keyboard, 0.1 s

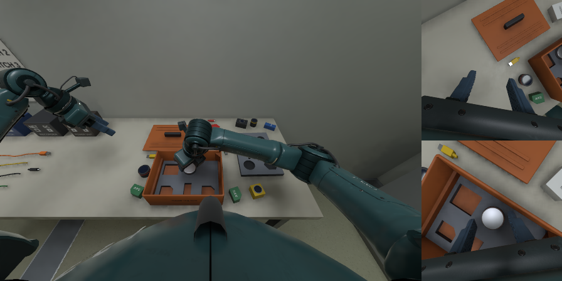R -81 436 306, -25 94 24, 71 0 71, 59. L -372 329 384, 30 91 30, 71 0 -71, 58. Base. Head 0 46. Camera 498, 0 72 70, 100 0 0

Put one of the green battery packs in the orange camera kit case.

R> d4 r22 w1 L> d5 f1 s2
